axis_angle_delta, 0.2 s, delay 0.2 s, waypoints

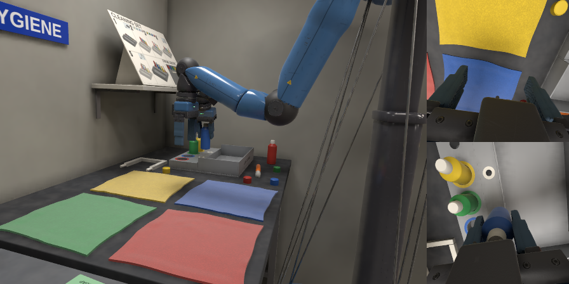R 550 -167 134, -1 -30 -95, -100 0 1, 43. L 513 141 162, 0 0 -100, 0 -100 0, 94. Base. Camera 149 1000 312, 29 -94 -17, -95 -31 4

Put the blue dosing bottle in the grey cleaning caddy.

right position: 6.1 2.6 -1.8; rotation: 0.68 -0.71 0.19 0.5; gripper: 3.7
left position: 0.1 0.0 -0.1
base: 0.0 0.0 0.0
